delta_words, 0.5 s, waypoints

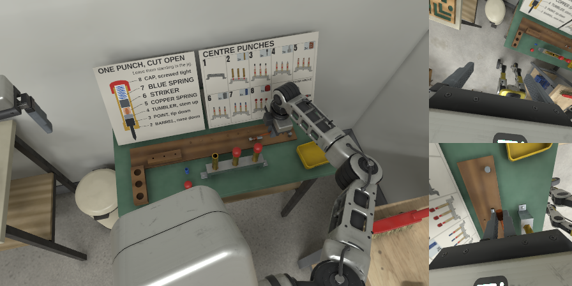R 196 921 524, -3 100 -1, 28 0 -96, 12. L -367 484 270, 0 100 0, 95 0 31, 110. Base. Camera 1024, 0 89 46, 100 0 0

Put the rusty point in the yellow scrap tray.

R right 136 down 25 near 18 ccw 2 close 4 L right 0 B500500500
